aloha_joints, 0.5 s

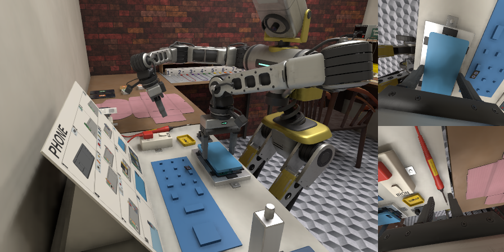R joints 93 30 -93 75 -71 102 -127, 465 -157 87, -34 4 -94, -11 -99 0, 33. L joints 108 42 -115 116 96 -72 -26, 390 153 45, 1 0 -100, 99 -10 1, 79. Torso joints 318. Base. Camera 743 719 409, -38 -84 -39, -91 41 0
[1.887, 0.725, -2.009, 2.021, 1.683, -1.264, -0.446, 0.72, 1.625, 0.523, -1.621, 1.307, -1.243, 1.778, -2.223, 0.30, 0.318, 0.000, 0.000, 0.000]

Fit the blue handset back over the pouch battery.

[1.868, 0.723, -2.017, 2.019, 1.662, -1.250, -0.442, 0.69, 1.625, 0.524, -1.621, 1.307, -1.243, 1.778, -2.223, 0.30, 0.318, 0.000, 0.000, 0.000]
